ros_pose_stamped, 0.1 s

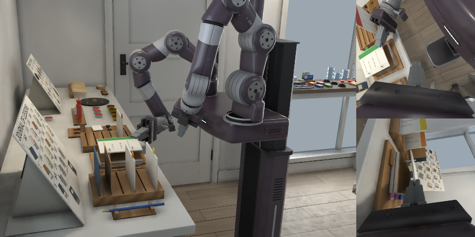R 371 -71 937, 72 69 -6, 0 8 100, 3. L 242 97 1006, 3 -52 -85, -77 54 -36, 0. Base. Camera 645 1284 1426, -30 -91 -28, -95 30 3
right_pose: {position: {x: 0.3714, y: -0.0713, z: 0.9369}, orientation: {x: 0.267, y: 0.677, z: 0.622, w: 0.288}}
right_gripper: {position: 0.0028}
left_pose: {position: {x: 0.2420, y: 0.0966, z: 1.0064}, orientation: {x: 0.410, y: -0.870, z: 0.253, w: 0.103}}
left_gripper: {position: 0.0000}
base: {forward: 0.0000, left: 0.0000, turn_left: 0.000}

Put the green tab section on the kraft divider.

right_pose: {position: {x: 0.3710, y: -0.0707, z: 0.9303}, orientation: {x: 0.258, y: 0.693, z: 0.605, w: 0.296}}
right_gripper: {position: 0.0000}
left_pose: {position: {x: 0.2415, y: 0.0965, z: 1.0065}, orientation: {x: 0.410, y: -0.870, z: 0.253, w: 0.103}}
left_gripper: {position: 0.0003}
